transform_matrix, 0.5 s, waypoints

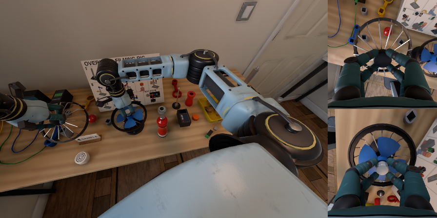R 461 -42 949, 1 0 -100, 100 1 1, 16, tips 19 -16 131, 19 16 131, -19 16 131, -19 -16 131. L 497 197 1037, 37 -3 -93, -10 -100 0, 13, tips 20 14 129, 19 -15 130, -19 -16 130, -19 16 130. Base. Head -31 54. Camera 116 -37 1386, 49 -30 -81, -52 -85 0
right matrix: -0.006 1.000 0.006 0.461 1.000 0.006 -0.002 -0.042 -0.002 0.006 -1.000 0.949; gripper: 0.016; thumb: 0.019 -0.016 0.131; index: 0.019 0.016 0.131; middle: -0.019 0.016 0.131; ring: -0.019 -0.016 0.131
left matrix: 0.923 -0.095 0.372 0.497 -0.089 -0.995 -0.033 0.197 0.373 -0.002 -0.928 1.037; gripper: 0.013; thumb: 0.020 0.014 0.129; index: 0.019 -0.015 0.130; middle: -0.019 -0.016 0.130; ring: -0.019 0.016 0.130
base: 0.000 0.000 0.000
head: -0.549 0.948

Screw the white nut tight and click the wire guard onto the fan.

right matrix: -0.819 0.574 0.003 0.462 0.574 0.819 -0.007 -0.043 -0.007 -0.004 -1.000 0.948; gripper: 0.017; index: 0.019 0.017 0.131; middle: -0.019 0.017 0.131; ring: -0.019 -0.017 0.131
left matrix: 0.923 -0.095 0.372 0.497 -0.089 -0.995 -0.033 0.197 0.373 -0.002 -0.928 1.038; gripper: 0.000; thumb: 0.018 -0.007 0.119; index: 0.019 0.019 0.109; middle: -0.019 0.019 0.108; ring: -0.019 -0.018 0.109
